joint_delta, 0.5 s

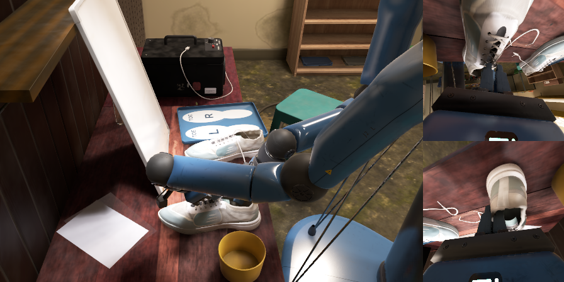R joints -44 -7 97 -15 -70 40, 395 15 58, 42 6 -91, -12 99 1, 8. L joints -5 21 63 36 -108 -146, 459 58 102, -43 -53 -73, 50 -81 30, 10. Torso joints 497. Base. Camera 293 772 825, 19 -78 -60, -97 -25 1

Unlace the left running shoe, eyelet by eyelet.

R502499494502507498492 L510461580506461518500 B500500500
